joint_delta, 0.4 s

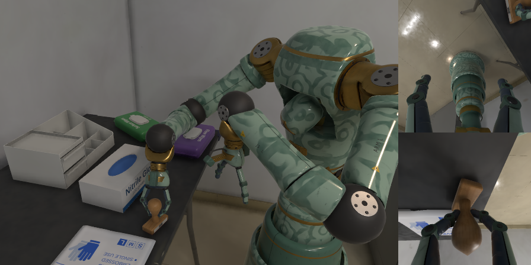R joints 50 31 -52 97 53 -77 -92, 458 -61 40, 27 33 -91, -78 63 0, 10, tips 0 -10 96, 0 11 96. L joints 66 28 -60 122 73 -115 172, 331 52 139, 0 0 -100, 0 -100 0, 83, tips 0 50 96, 0 -49 97. Torso joints 301. Camera 656 473 519, -46 -78 -44, -87 50 1

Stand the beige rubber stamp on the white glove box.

R550519529555549425528490t500510495i500484492
